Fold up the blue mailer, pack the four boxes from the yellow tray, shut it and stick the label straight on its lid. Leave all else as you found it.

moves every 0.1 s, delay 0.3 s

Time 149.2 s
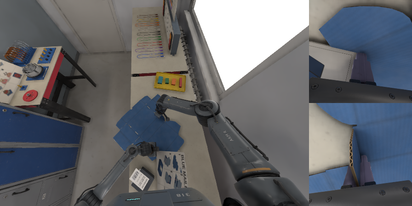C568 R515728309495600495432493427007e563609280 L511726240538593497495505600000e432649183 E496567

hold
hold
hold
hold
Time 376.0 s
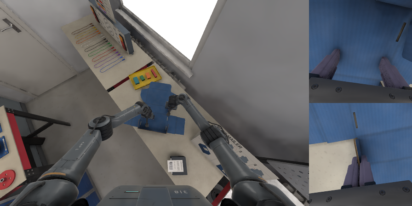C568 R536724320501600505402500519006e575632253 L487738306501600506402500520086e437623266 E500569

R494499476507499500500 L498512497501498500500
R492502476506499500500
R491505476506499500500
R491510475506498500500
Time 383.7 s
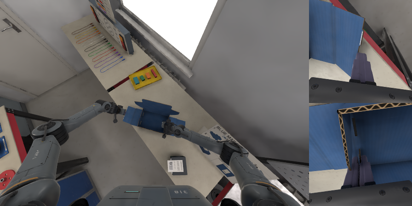C568 R530730293508592538402500520007e596635235 L433728315519597513405515527000e391611257 E500569

hold
hold
L486508503499499502500
L470516507498499505500
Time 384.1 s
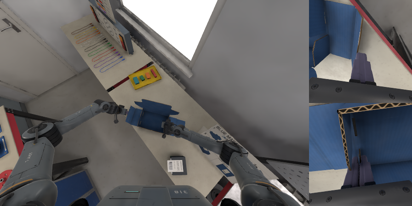C568 R530730293507592538402500520007e595635235 L441720313527595513407523529000e387609255 E500569

L468523506496499505500
L475527504495499504500
L488527501496500502500
L499523498497500500500
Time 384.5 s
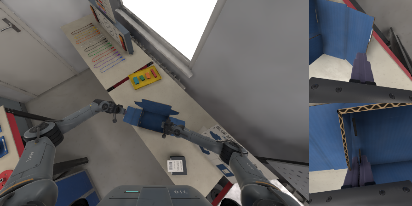C568 R530730293507592538402500520007e595635235 L435724315524596512406520528000e389609256 E500569

L510515495497501495500
L520508493498501490500
L528503492500501488500e504504498
L538501489500502487500
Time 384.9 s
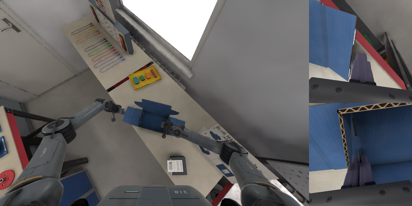C568 R530730293507592538402500520007e595635235 L429735317521597506405519526000e399615260 E500569

L545501487500503488500
L546504486500504491500
L537505487500503493500
L530503490500502495500
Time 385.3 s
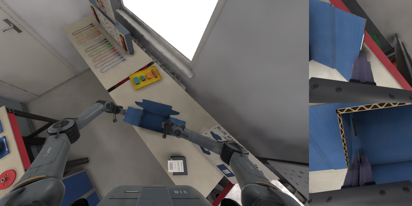C568 R530731292508592538402500520008e596635234 L435736315535593506409533526000e401617260 E500569

L528503490499502496500
R496508494 L528502490499503496500
L526498490501503496500
L525493491503502497500
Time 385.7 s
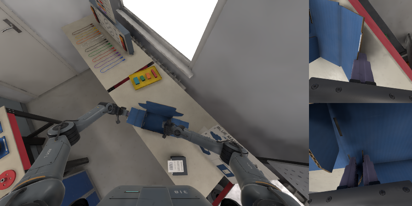C568 R531731293510592538403501522016e596635235 L444735313543590507412540528000e400618258 E500569

L523489491505502498500
L520485492508501498500
L520481493510501499500
L524476494511500499500
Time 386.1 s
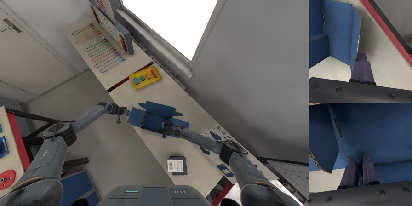C568 R531731293510592538402501522015e595636235 L449730312547588507415543530000e397617256 E500569

L525476495511499501500
L521478495511497504500e488495492
L522482495510496507500e495498496
L522485494509495509500
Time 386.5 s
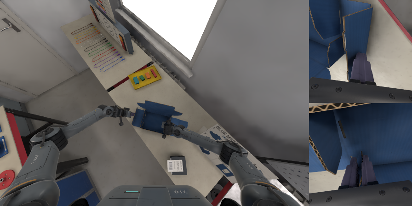C568 R531731292509592537402501521011e595636235 L457722310546587517415539534000e388615251 E500569

L523490493508495509500
L521494494508495510540
L514498496506496508540
L505500498503496506540
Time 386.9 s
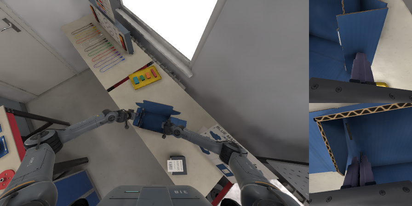C568 R531731292509592537402501520008e595636235 L466714307536588532409525534000e386614248 E500569

L500502499502497505540
L501503500502498504540
L500502500501498503528
hold
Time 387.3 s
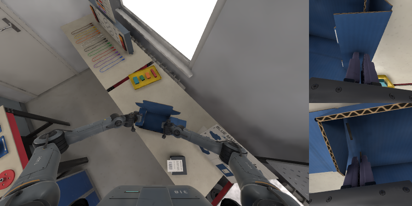C568 R530731292509592537402502520007e595636235 L472713306523588541405511530017e390618249 E500569

hold
hold
L502505499501499501494
L504508499501499502500
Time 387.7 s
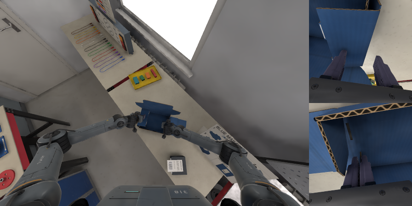C568 R530731292509592537402501520007e595636235 L472713306518588543404506528059e392619249 E500569

L505510499501499503500
L504510499501498503500
L503510499500498503500
R497506500498498502500 L504509499500498503500
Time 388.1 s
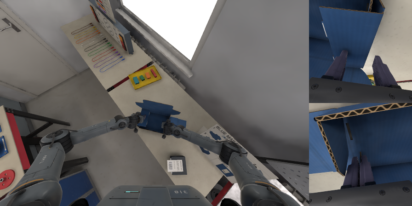C568 R531731292509592537402501520007e595636235 L474715305516588544404504527053e394620249 E500569

R498506500492500503500 L502508499
R499506499485501504500
R500505499483502505500e482510493
R504504499485502504500e482508497
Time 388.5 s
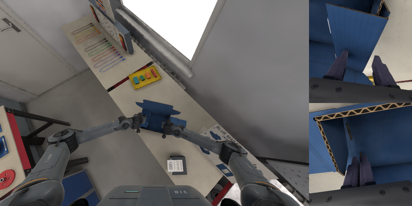C568 R530731292509593536402501521007e595636235 L476718305512588545403501524053e398623250 E500569

R509504499490501502500
R512503497495500500527
R510503497
hold
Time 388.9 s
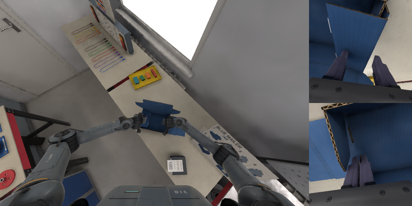C568 R531731291504599516403500524007e589639231 L476718305512588545403501524054e398623250 E500569

R501503500
hold
hold
hold
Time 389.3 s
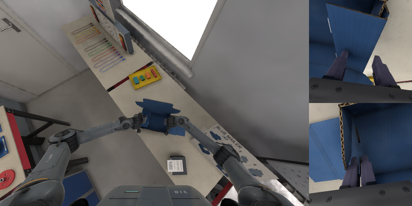C568 R534732290504599514403501523017e590640230 L476718305512588545403501524054e398623250 E500569

R500503495497500501500
R499505491493500502500
R499504492
hold
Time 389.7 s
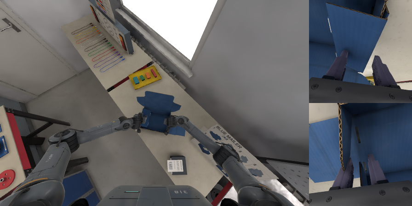C568 R534732290504599513403501523034e589640230 L476718305512588546403501524054e399624250 E500569

hold
hold
hold
hold
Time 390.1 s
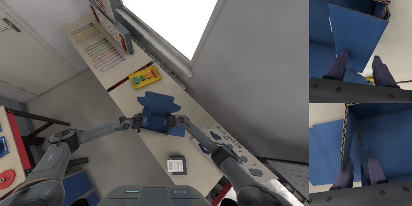C568 R534733288502600508403500523034e587641230 L476719305512588545403501524053e399624250 E500569

R499501500
R499500501
hold
R499500500
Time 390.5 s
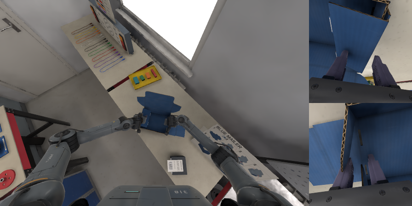C568 R534733288502600507403500523034e587641230 L476719305512588545403501524053e399624250 E500569

hold
hold
R501500502499501500500
R501500504498501501500
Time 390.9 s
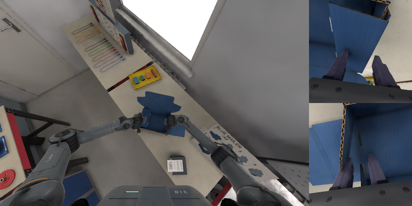C568 R533733288502600507403500523034e587641230 L476719305512588545403501524053e399624250 E500569

R500500505497501501500
R500500505497501500530
hold
hold
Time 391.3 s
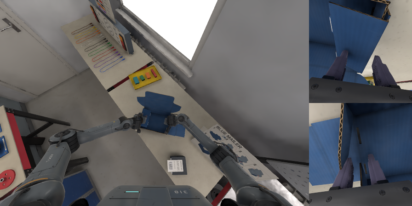C568 R534733289501600505403500524034e586641230 L476719305512588546403501524053e399624250 E500569

hold
hold
hold
hold
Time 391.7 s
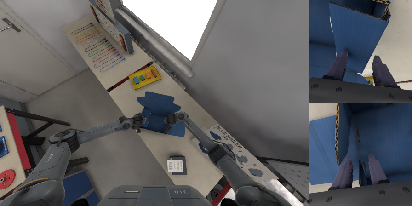C568 R534733290502600503403501525043e584641232 L476719305512588545403501524053e399624250 E500569

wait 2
R499501497
R499502494
R499502493
R499501494
